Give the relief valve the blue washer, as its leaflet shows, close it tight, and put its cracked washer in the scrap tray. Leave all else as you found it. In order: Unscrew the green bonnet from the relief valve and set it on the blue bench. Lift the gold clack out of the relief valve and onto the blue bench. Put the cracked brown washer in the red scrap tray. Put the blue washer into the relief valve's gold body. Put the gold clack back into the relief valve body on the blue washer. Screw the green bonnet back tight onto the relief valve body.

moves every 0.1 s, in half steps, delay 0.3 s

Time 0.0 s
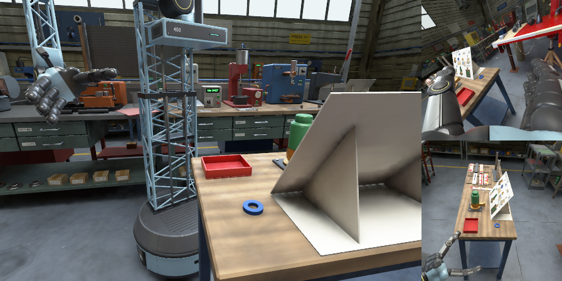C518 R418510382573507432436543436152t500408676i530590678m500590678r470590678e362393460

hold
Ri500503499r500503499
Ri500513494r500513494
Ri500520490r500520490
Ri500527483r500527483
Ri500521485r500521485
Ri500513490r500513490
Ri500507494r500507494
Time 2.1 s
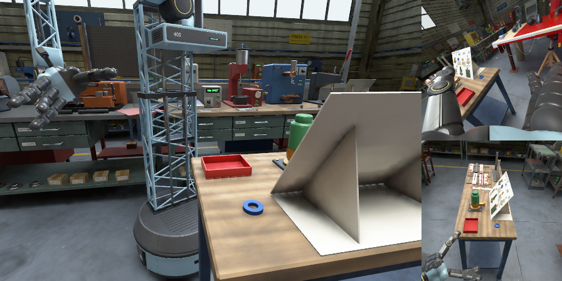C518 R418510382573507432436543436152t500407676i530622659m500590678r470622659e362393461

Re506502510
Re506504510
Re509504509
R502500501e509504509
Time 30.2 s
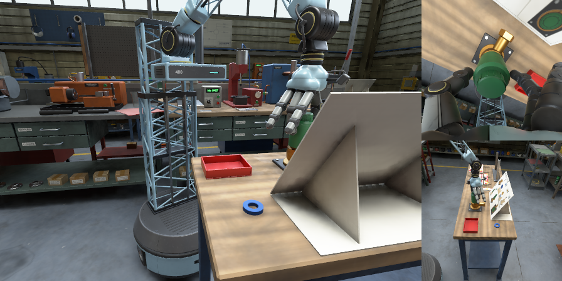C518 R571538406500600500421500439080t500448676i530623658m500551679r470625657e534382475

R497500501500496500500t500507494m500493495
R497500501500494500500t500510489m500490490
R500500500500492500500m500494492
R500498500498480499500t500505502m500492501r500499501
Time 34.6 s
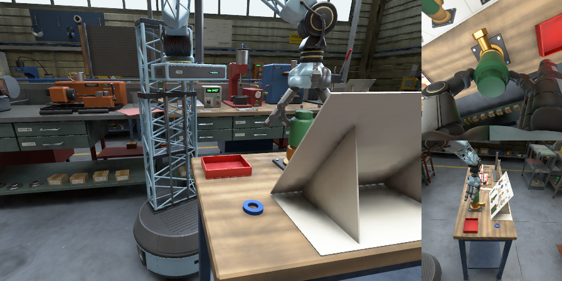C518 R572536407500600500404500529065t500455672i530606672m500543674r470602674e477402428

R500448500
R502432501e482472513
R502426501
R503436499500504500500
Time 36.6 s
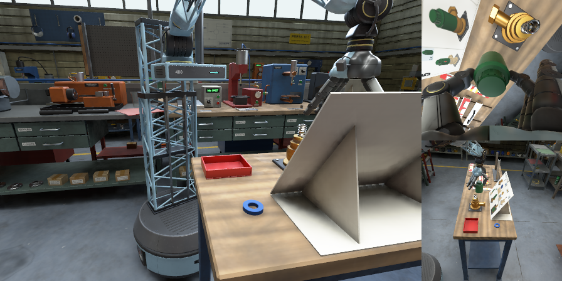C518 R602531404499600500447500585065t500455672i530606672m500543674r470602674e504406434

R499562502499512497500
R500544500499506497500
R497530501500502500500
R500518500
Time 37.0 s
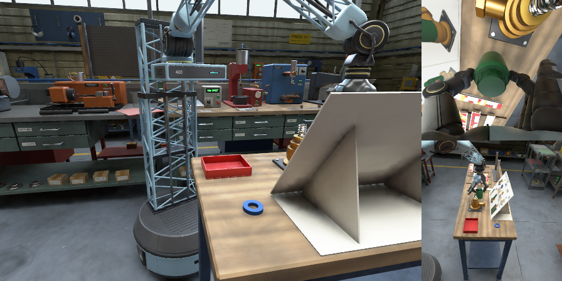C518 R604549404499600500466500594065t500455672i530606672m500543674r470602674e511415433

R500512500
R500504500
hold
hold
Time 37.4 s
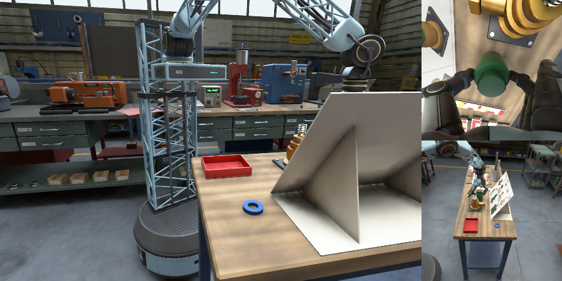C518 R604556404500600500467500594065t500455672i530606672m500543674r470602674e512419432

hold
R500500500t500518496m500474493r500505497
R500504500t500507499i500501500m500490498r500502499
Rt500500501m500500501r500499500
Rt500499502m500500502r500498501
Rt500499502i500500501m500500502
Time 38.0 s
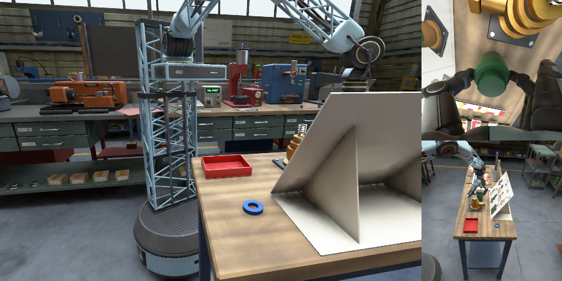C518 R604556404500600500467500594065t500455672i530606672m500543674r470603674e513420432

R497498501t500499503i500500501m500500503r500497502
R497488501t500498502i500503498m500502502r500502499
R500470500t500495502i500507495m500504502r500510494
R500448500i500512491
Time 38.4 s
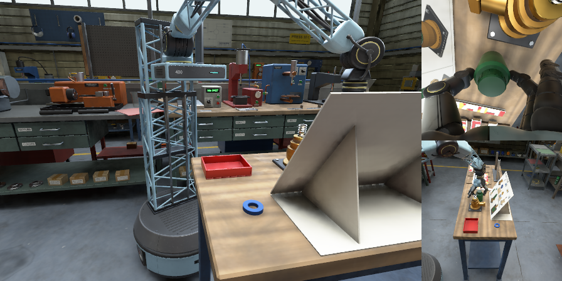C518 R604556404500600500467500594070t500453674i530607671m500546676r470602674e513420432

R500432500t500497500i500511492m500503500r500514490
R499430502500506500500i500510492r500509493
R495440502500512500500i500507494r500508493e484464509
R486448501500522500500i500505496r500508493e479462509
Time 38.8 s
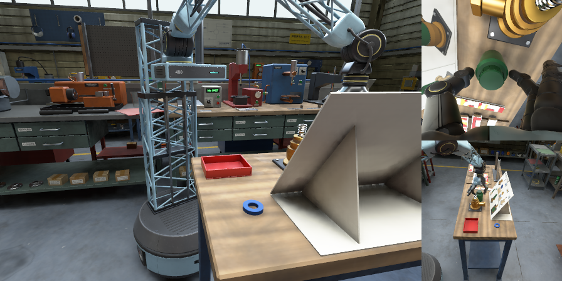C518 R603550404500600500467500594077t500449676i530613667m500549679r470609670e511416433

R474452502500532500500r500507494
R464462504502536501500
R460474504502536501500i500501499
R455486503502538501500
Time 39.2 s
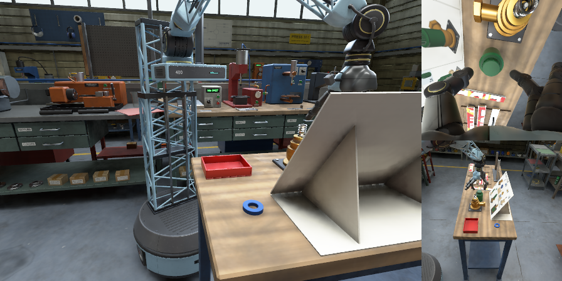C518 R602537404500600499476501597080t500448676i530623658m500551678r470620661e507407435

R451492503500538500500
R452496504500536500500
R452498504500536500500
R451500503502536501500
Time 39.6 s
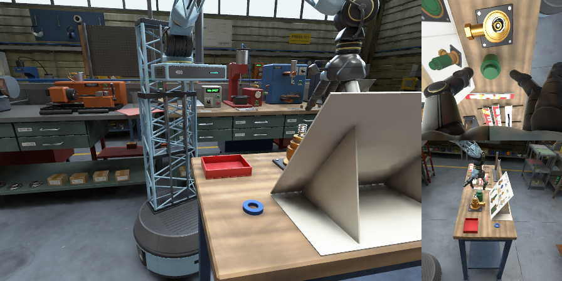C518 R594531404500600500504500600080t500448676i530623658m500551678r470624657e502397438

R449498502502536501500
R448500504500534500500
R452500504500528500500
R464500504500520500500
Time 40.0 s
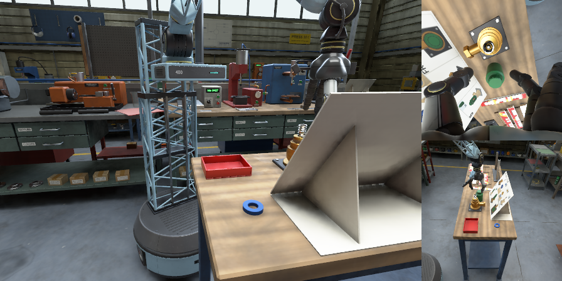C518 R585530405500600499528501596080t500448676i530623658m500551678r470624657e498390441

R475500500500512500500
R486500501502506501500
hold
hold
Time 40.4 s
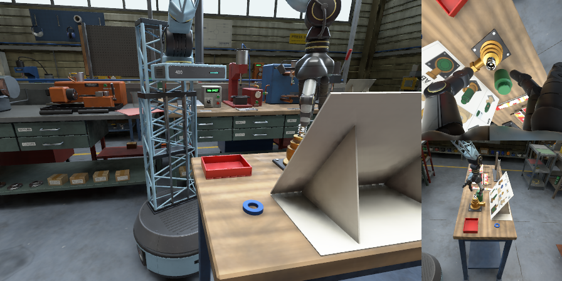C518 R573530406500600499551500586080t500448676i530623658m500551678r470624657e494384444

hold
hold
hold
hold
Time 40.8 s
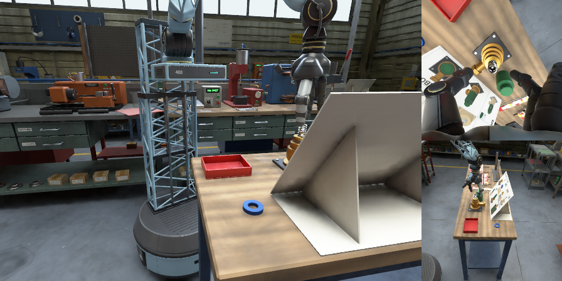C518 R572530406500600500554500584080t500448676i530623658m500551678r470624657e493384444

R500510500t500503500m500497500
R499522502t500507495m500493495
R501538503t500510490m500490490
R501546503t500511487m500494492
R500548500t500505492m500496492
R500542500t500503495m500496493
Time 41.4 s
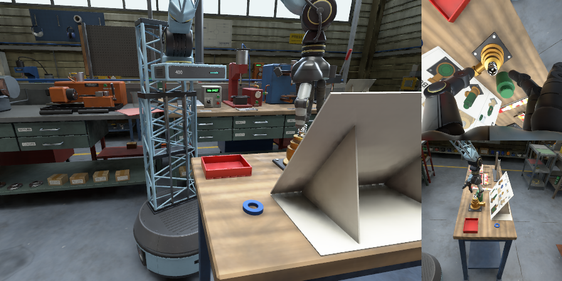C518 R571533406500600500554500584069t500452674i530623658m500545675r470624657e494385443

R499532502m500496494
R500520500t500500498m500498497
R500514500t500500499m500499500
R500512500t500499504i500500499m500496499r500498501
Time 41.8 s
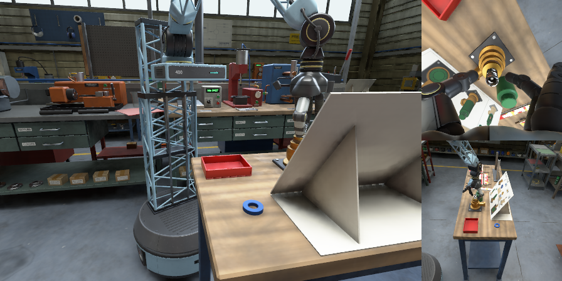C518 R572543406500600500554500584052t500461663i530623658m500537664r470624657e497391440

Rt500498502i500502498m500500499r500501499
Rt500500499i500503497m500501500
Rt500501497i500503497
Ri500505496
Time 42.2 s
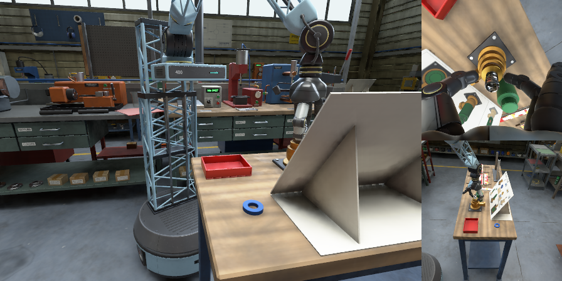C518 R572546406500600500554500584050t500461663i530621660m500534662r470623658e498393439

Rt500502497i500503497m500499498
Rt500505497i500503497m500495497
Rt500508498m500492498
Rt500510499m500490499
Rt500508500m500495500
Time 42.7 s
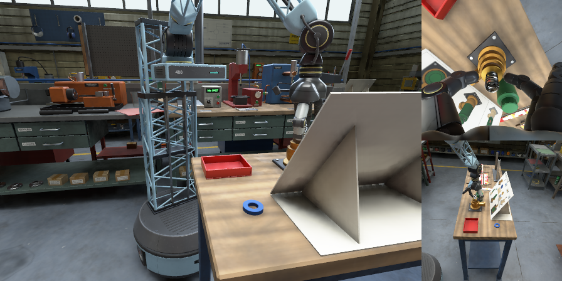C518 R572546406500600500554500584050t500462660i530624658m500535662r470625656e498393439

Rt500502500m500499500r500499501
Rt500504498i500498502m500495497r500497503
Rt500506497i500493506m500491496r500493506
Rt500507497i500493506m500489495r500493506
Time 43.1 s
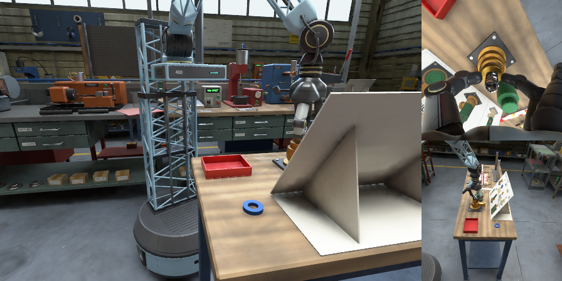C518 R572546406500600500554500584036t500469659i530625657m500529661r470625656e498393439

Ri500492506r500492506
Ri500492506r500492506
Ri500492506r500492506
Ri500492505r500492505
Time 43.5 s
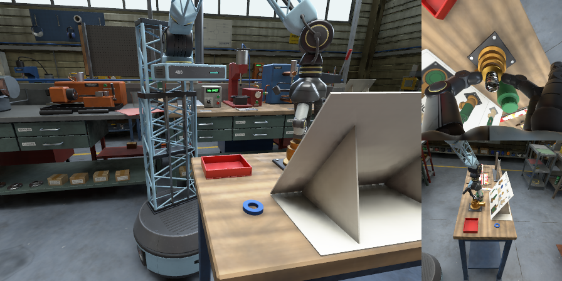C518 R572546406500600500554500584036t500470658i530619662m500529660r470619661e498393439

Ri500492505r500492505
R499496502i500492505r500492505
R499490502i500492505r500492505
R500480500e488492501
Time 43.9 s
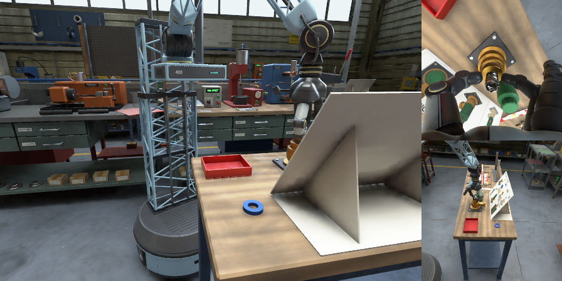C518 R572546406500600500554500584036t500470658i530611668m500529660r470611668e498393439

R500470500
R498456499
R500444500
R504444502500506500500
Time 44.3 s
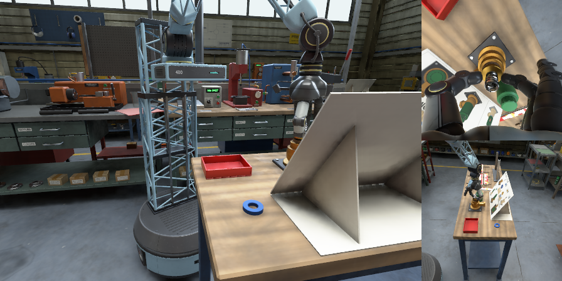C518 R572544406500600500554500584036t500470659i530600674m500529660r470600674e497392440

R511456506500514500500
R526468511500522500500
R539476516498528499500
R546484520498532499500
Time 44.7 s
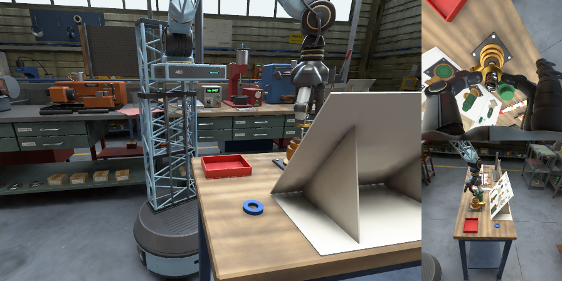C518 R572534407500600500555500583036t500470659i530599675m500529660r470599675e494386443

R548492521498534499500
R548498521498536499500
R546498520498536499500
R543498521499536497500
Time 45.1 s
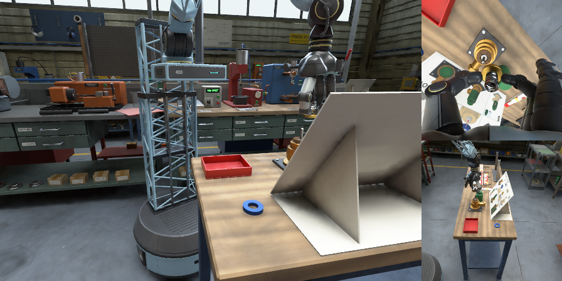C518 R579528410500600499571501571036t500470659i530599675m500529660r470599675e500382448

R540498519499536497500
R541498517499536497500
R540500519499536497500
R538500518498536499500
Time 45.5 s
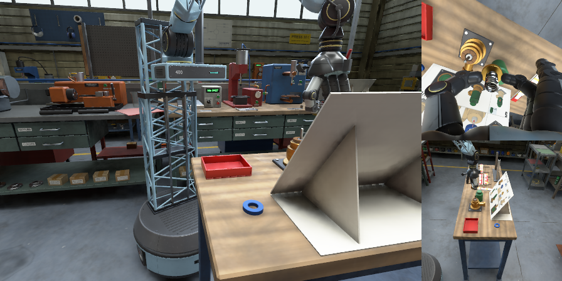C518 R589528414501600498587500549036t500470659i530599675m500529660r470599675e509383453

R538498518498536499500
R538500518499536497500
R536504517499536497500
R535508514497536496500
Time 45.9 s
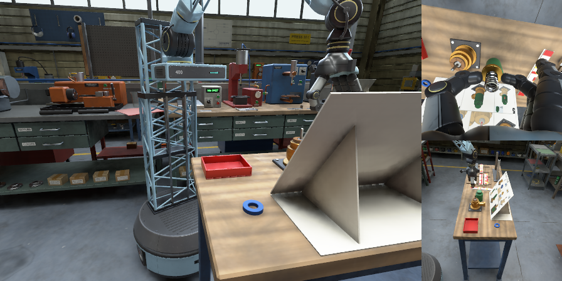C518 R598528418501600497597500522036t500470659i530599675m500529660r470599675e517383458

R536510517497536496500
R535514516499536497500
R533516515499536497500
R529522513499536497500
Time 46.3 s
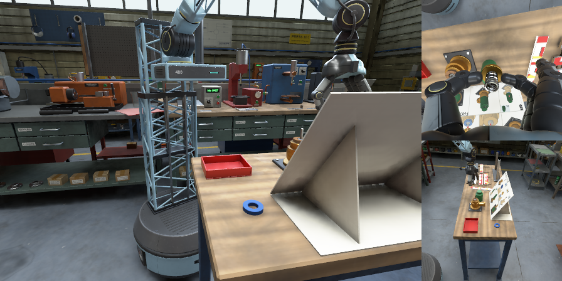C518 R606530421502600496600498494036t500470659i530599675m500529660r470599675e525384463

R529526513500536496500
R526530511498536495500
R524532510497536496500
R521536511499536497500
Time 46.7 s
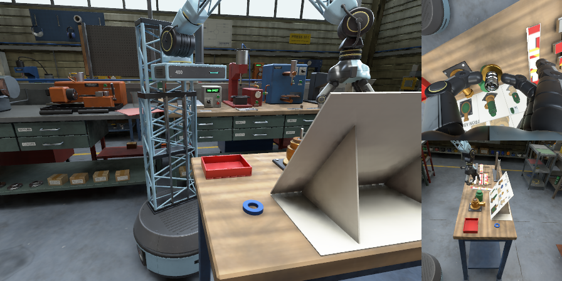C518 R613534425502600495594497467036t500470659i530599675m500529660r470599675e533388467

R519538510500536496500
R515542506500536496500
R511544506499536497500
R511548506497536496500
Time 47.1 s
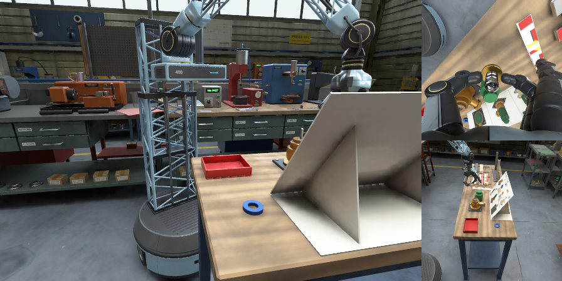C518 R619541427502600493581494442036t500470659i530599675m500529660r470599675e541393471

R509552505498534495500t500508496m500490496
R507554504498534495500e526536502
R502558501500534496500e524538501
R502554501500524496500e524538501
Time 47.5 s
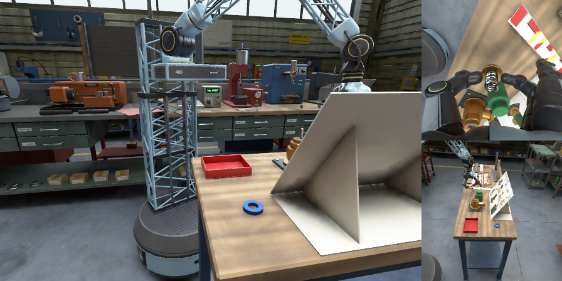C518 R621551429503600492562492422036t500470659i530599675m500529660r470599675e548400474

R501546503499512497500e518532500
R498532499498506499500
R498520499
R500514500
